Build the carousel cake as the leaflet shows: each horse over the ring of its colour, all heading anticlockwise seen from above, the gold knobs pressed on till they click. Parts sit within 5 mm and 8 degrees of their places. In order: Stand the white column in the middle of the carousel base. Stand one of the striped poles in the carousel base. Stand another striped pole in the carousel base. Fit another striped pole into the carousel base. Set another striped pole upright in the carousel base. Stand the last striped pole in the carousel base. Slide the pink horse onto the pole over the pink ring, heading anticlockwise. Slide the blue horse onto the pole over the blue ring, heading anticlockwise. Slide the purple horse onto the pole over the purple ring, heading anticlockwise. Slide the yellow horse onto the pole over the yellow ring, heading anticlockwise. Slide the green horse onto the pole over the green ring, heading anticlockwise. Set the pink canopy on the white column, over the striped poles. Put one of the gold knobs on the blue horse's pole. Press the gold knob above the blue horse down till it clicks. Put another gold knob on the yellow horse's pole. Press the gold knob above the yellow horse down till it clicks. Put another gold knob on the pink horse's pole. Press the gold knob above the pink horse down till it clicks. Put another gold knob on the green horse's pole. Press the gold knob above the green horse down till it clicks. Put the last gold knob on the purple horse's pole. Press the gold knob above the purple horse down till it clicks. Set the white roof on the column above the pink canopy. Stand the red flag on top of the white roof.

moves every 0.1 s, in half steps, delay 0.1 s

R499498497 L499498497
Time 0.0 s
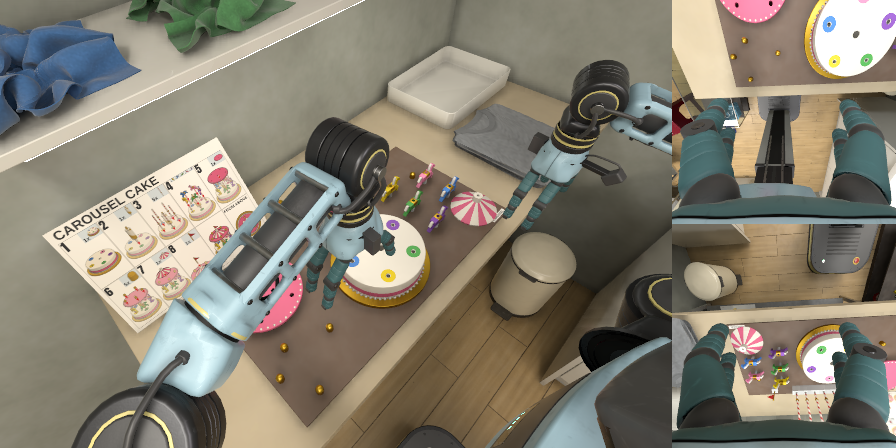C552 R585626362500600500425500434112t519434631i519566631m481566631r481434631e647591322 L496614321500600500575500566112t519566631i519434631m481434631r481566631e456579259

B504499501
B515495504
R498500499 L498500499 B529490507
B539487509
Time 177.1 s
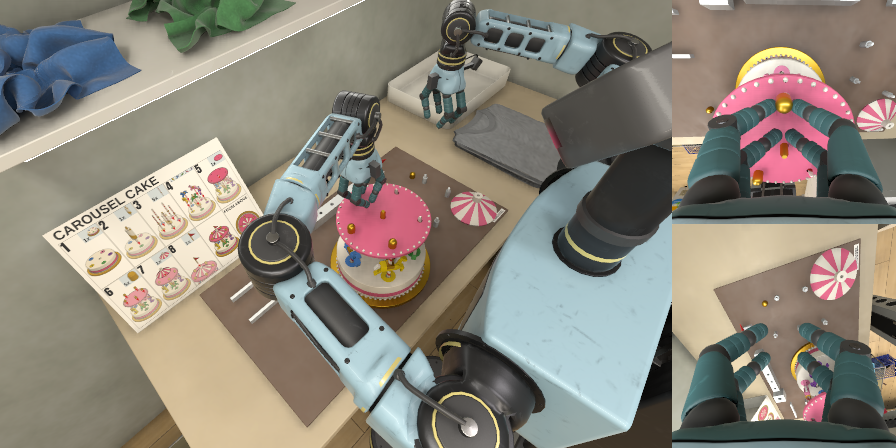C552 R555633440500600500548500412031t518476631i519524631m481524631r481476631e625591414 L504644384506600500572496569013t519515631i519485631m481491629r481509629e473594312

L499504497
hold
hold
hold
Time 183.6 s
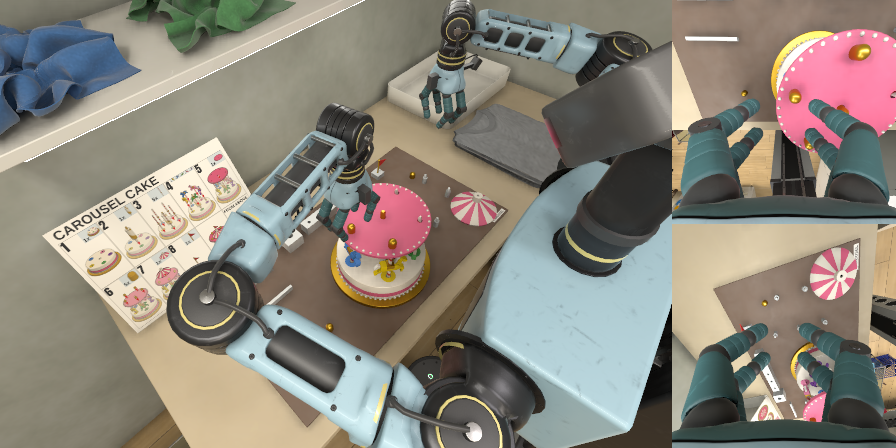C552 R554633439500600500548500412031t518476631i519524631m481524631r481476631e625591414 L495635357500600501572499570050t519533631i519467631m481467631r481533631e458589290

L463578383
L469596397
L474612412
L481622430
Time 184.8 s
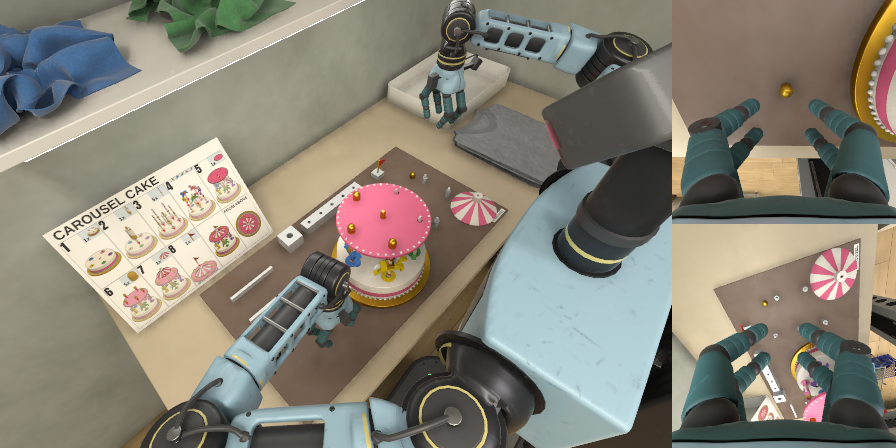C552 R554633439500600500548500412031t518476631i519524631m481524631r481476631e625591414 L485684325500600499572501570050t519533631i519467631m481467631r481533631e452611259

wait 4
L501500498
hold
hold
L500512500t500488500i500512500m500512500r500488500
L502524501
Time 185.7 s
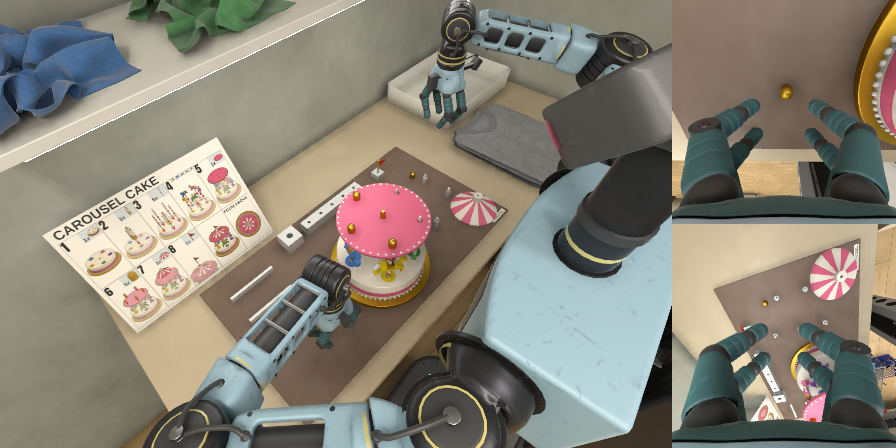C552 R554633439500600500548500412031t518476631i519524631m481524631r481476631e625591414 L485686325500600500572500570047t519531631i519468631m481469632r481532631e452611259

L502536501t500488500i500512500m500513500r500488500
L502540501t500487500i500513500m500513500r500487500
L502536501502500501500t500497499i500505499m500505499r500496499
L502526501t500494498i500510497m500510497r500490497
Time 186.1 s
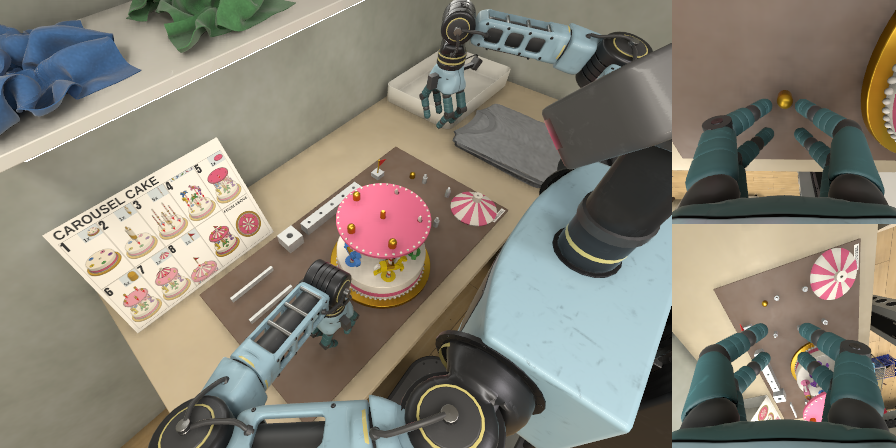C552 R554633439500600500548500412031t518476631i519524631m481524631r481476631e625591414 L485692326500600499572500570019t519517631i519482632m481482632r481518631e452614260

Lt500498499i500502499m500503499r500498499
L501506498t500495499i500506498m500507498r500494498
Lt500492498i500510497m500509497r500491497
Lt500491498i500513496m500511496r500489497
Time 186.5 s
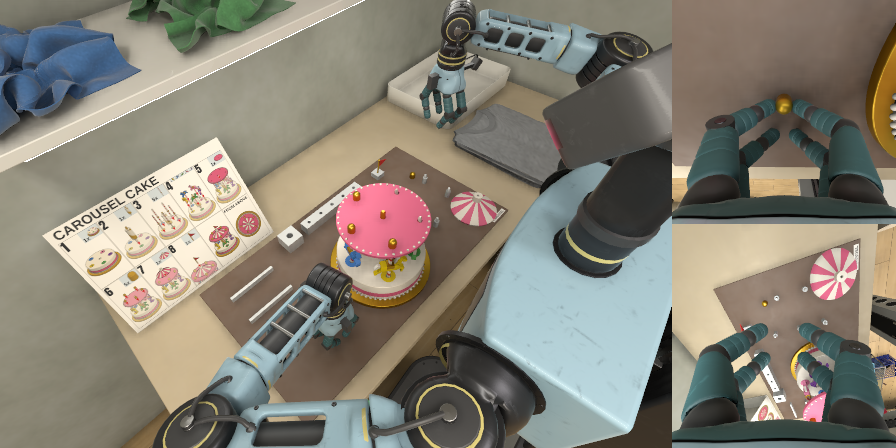C552 R555633439500600500548500412031t518476631i519524631m481524631r481476631e625591414 L485694326499600500572500570014t519515630i519485630m481489630r481513629e453615261

Lm500508497
L499500497r500496498
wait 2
L499484497
L499462497500498500500
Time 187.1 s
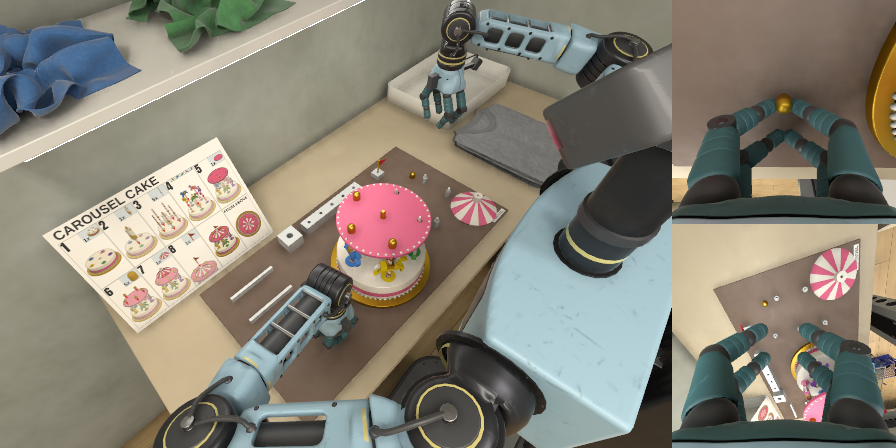C552 R555633439500600500548500412031t518476631i519524631m481524631r481476631e625591414 L485694326499600500572500570012t519514631i519485631m481494628r481507628e453615261

L503428499500494500500
L506400502500488500500
L511382505500484500500e493448503
L515374510500480500500
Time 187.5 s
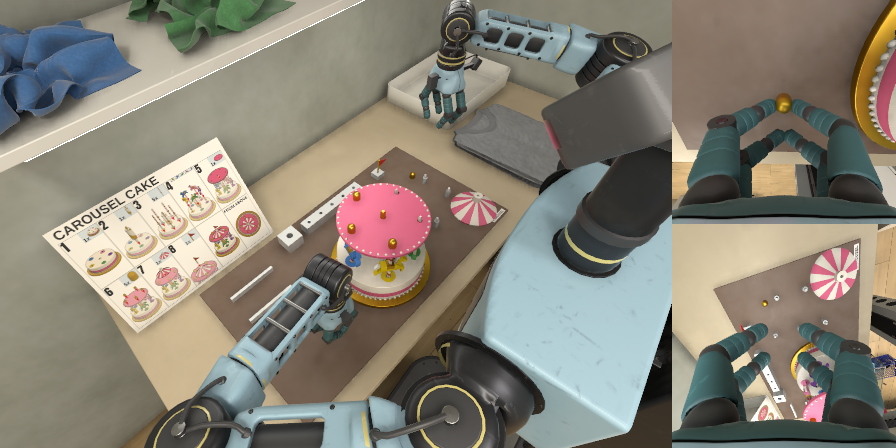C552 R554633439500600500548500412031t518476631i519524631m481524631r481476631e625591414 L485683327499600500569500572012t519514631i519485631m481494628r481507628e452611260

L525372516498478499500
L533374523498476499500
L546380532498474499500
L557390541498474499500
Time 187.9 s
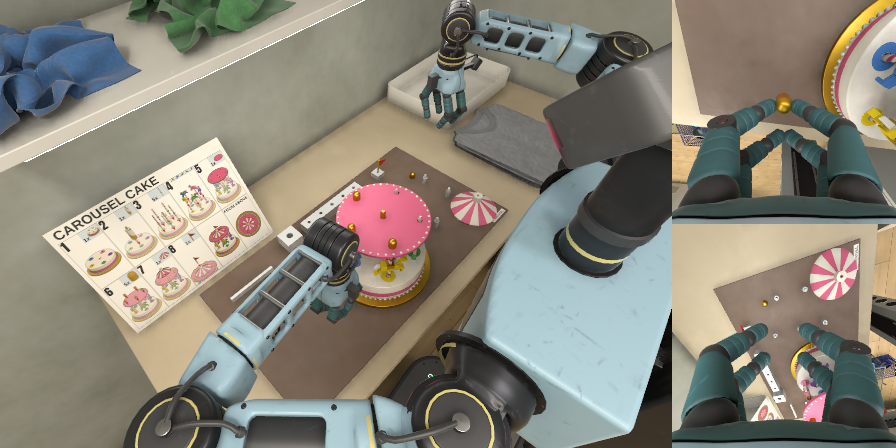C552 R554633439500600500548500412031t518476631i519524631m481524631r481476631e625591414 L489661329499600500560500580012t519514631i519485631m481494628r481507628e451602263

L572404551498472499500
L583418559500472500500
L594438568500472500500e537458617
L599454571501474498500e550462618
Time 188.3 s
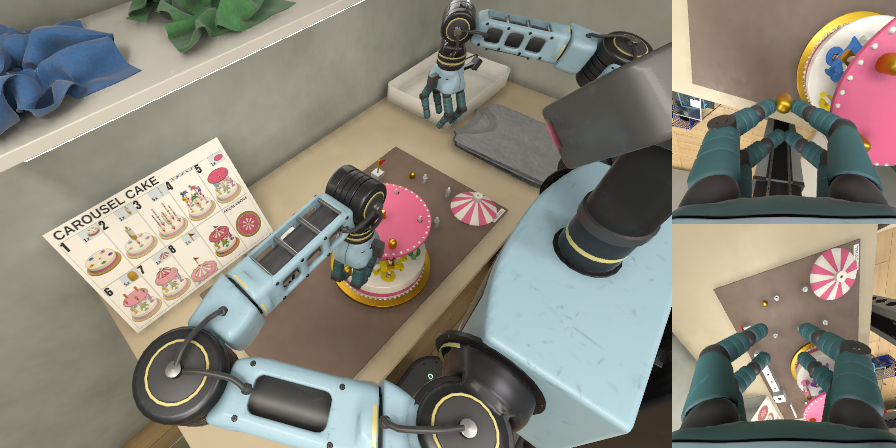C552 R554633439500600500548500412031t518476631i519524631m481524631r481476631e625591414 L500644338499600500545501589012t519514631i519485631m481494628r481507628e453594279

L604470575501474498500e559468615
L606480576501474498500
L606486576501476498500
L604488575503478499500
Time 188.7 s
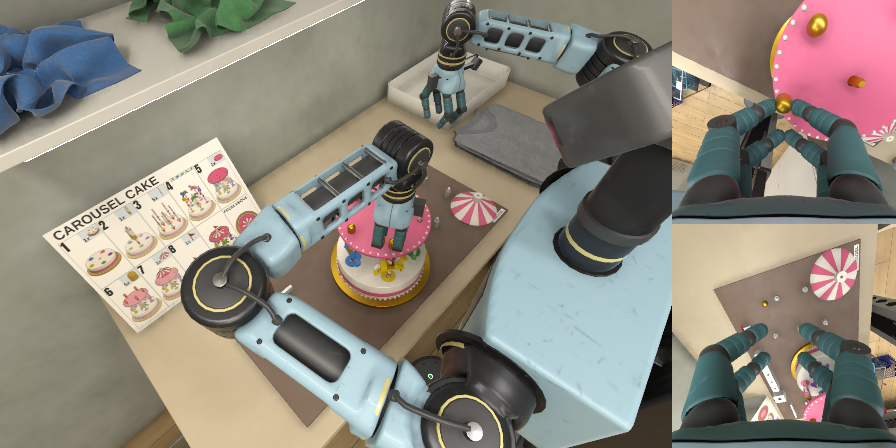C552 R555633440500600500548500412031t518476631i519524631m481524631r481476631e625591414 L518637352499600499531501595012t519514631i519485631m481494628r481507628e463588299

L599492571503482499500
L592498564503486499500
L568508549503490499500
L544518531
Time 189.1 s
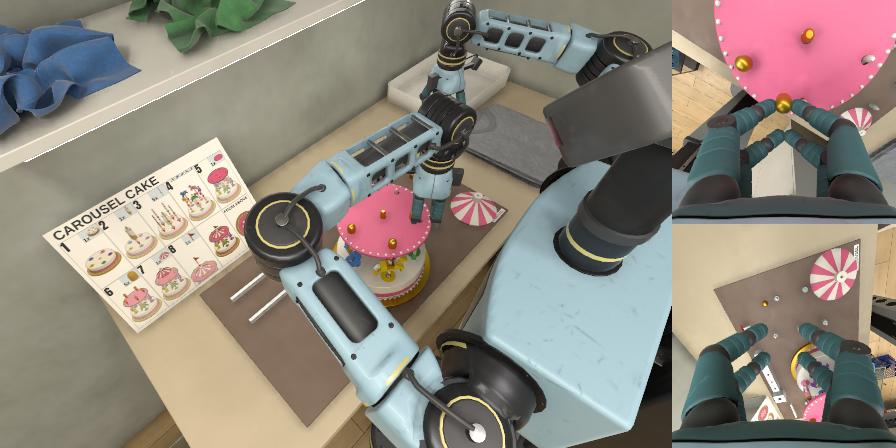C552 R555633440500600500548500412031t518476631i519524631m481524631r481476631e625591414 L535636365499600499519501598012t519514631i519485631m481494628r481507628e478585315

L522520514
L509516504
L501508498
L499504497
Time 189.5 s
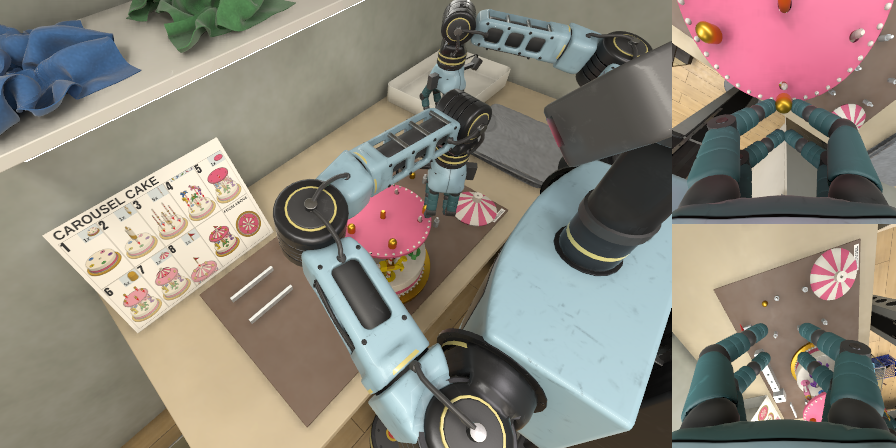C552 R554633439500600500548500412031t518476631i519524631m481524631r481476631e625591414 L541639370499600500517501599012t519514631i519485631m481494628r481507628e484587320

hold
hold
hold
hold
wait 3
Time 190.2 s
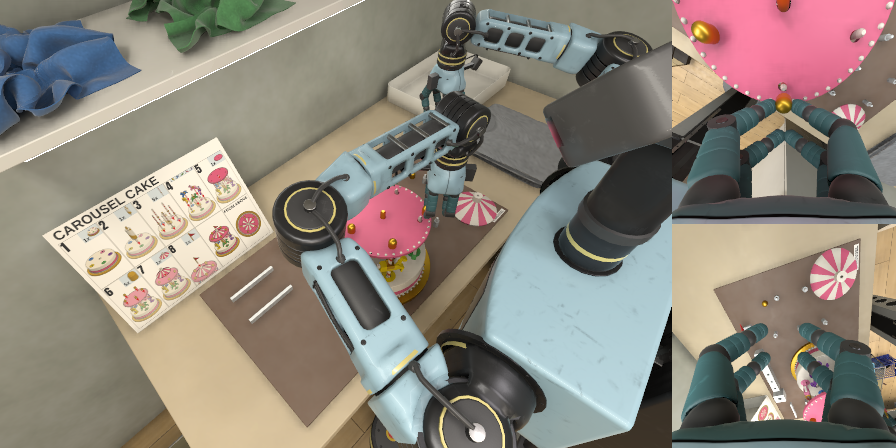C552 R555633440500600500548500412031t518476631i519524631m481524631r481476631e625591414 L541639370499600500517500599012t519514631i519485631m481494628r481507628e484587319

L500500496
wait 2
L500498496
hold
L499500497
L491506499499500497500
L486514500
L486520500
L491522499498500499500
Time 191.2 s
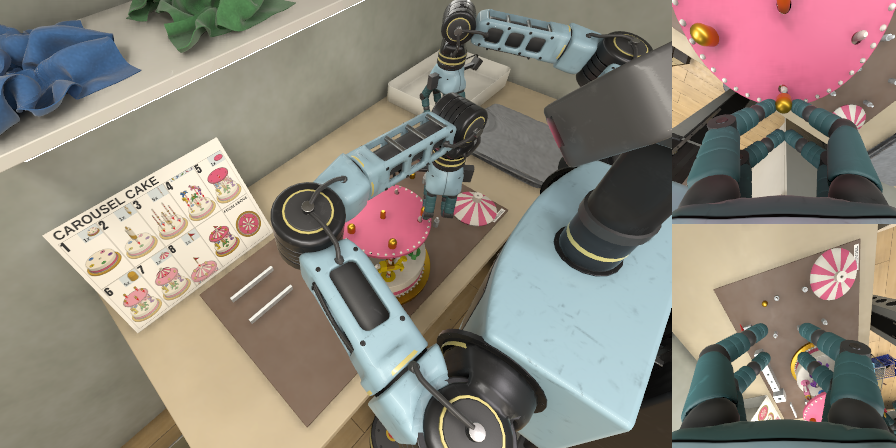C552 R555633440500600500548500412031t518476631i519524631m481524631r481476631e625591414 L540641370500600500517500599012t519514631i519485631m481494628r481507628e483588319

L497520498
L500516496
L500512496
hold
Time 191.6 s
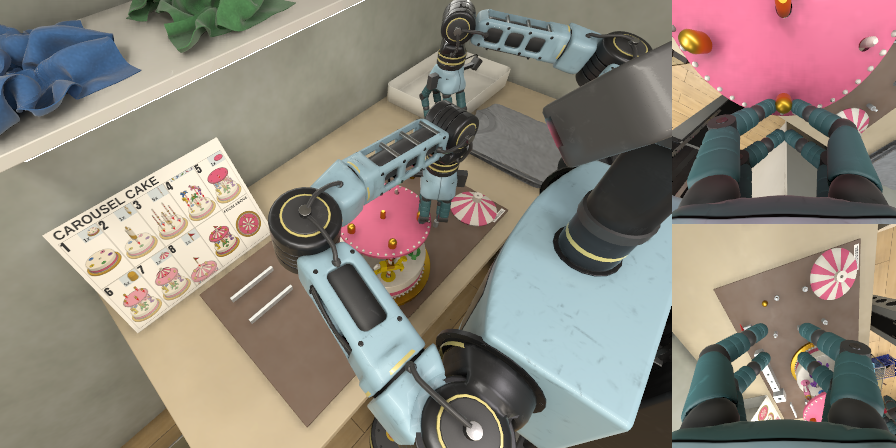C552 R555633440500600500548500412031t518476631i519524631m481524631r481476631e625591414 L539645370501600499517501599012t519514631i519485631m481494628r481507628e482590319

hold
hold
L499498497t500494498i500509497m500503499r500497499
L499494497t500498499i500503499m500501500r500499500
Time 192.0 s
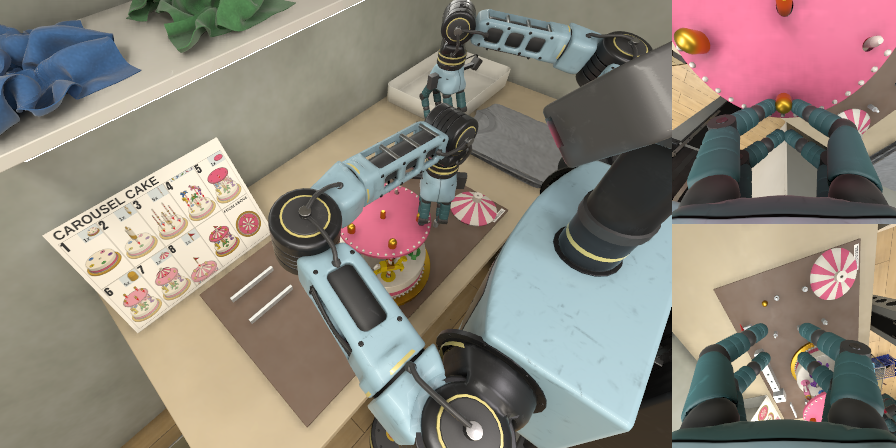C552 R554633439500600500548500412031t518476631i519524631m481524631r481476631e625591414 L539645370501600499517501599012t519514631i519485631m481494628r481507628e482590319

L499486497t500501500i500499500m500499500r500501500
L500478496t500503500i500497500m500497500r500503500
L500476496502500501500t500505500i500495500m500495500r500505500
L498478496503500502500
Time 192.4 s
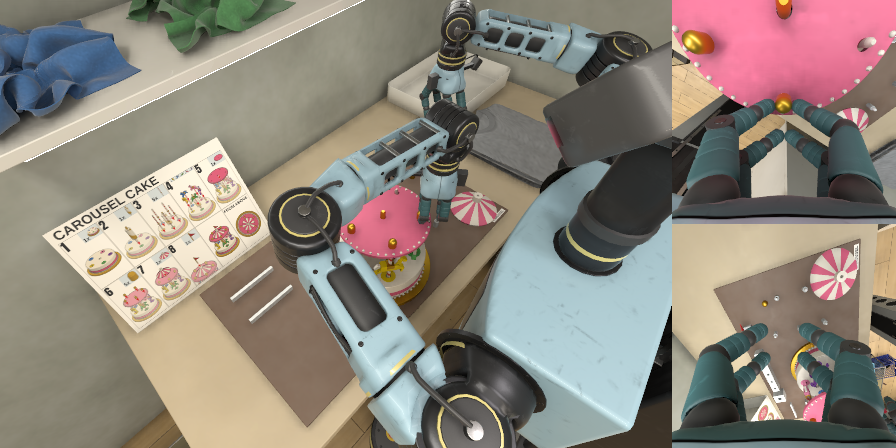C552 R554633440500600500548500412031t518476631i519524631m481524631r481476631e625591414 L539643370501600499517501599017t519516631i519483631m481493628r481509628e482589319

Li500498500m500493501r500505501
Lm500493502r500506502
Lm500493502r500506502
Lm500494502r500505502
